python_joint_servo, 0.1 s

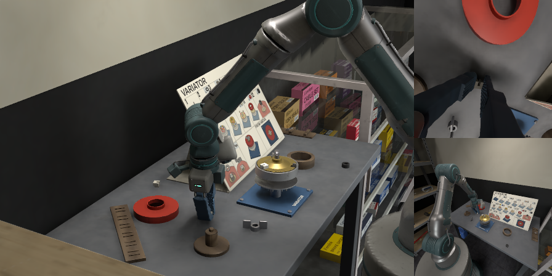R joints -33 31 109 -19 41 -164, 491 239 16, 11 -17 -98, 51 -83 21, 14. Torso joints 92. Base. Camera -420 1112 719, 67 -64 -38, -70 -72 -1
arm.servo_j([-0.579, 0.547, 1.906, -0.325, 0.713, -2.865])
arm.gripper.move(0.014)
torso.move(0.092)
base.move(0.000, 0.000, 0.000)

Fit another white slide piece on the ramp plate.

arm.servo_j([-0.579, 0.544, 1.905, -0.323, 0.716, -2.867])
arm.gripper.move(0.000)
